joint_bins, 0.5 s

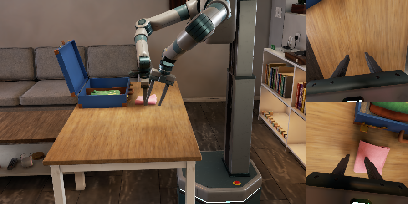R joints 74 1 -120 89 74 -70 96, 482 33 31, 0 -16 -99, 0 -99 16, 58. L joints 80 71 -123 135 32 -60 -6, 433 365 136, 34 0 -94, -94 0 -34, 60. Torso joints 816. Base. Camera 440 2065 701, 0 -95 -32, -100 1 -2

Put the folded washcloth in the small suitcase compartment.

124 127 127 123 126 130 126 116 128 128 128 128 128 128 128 120 128 128 128 128
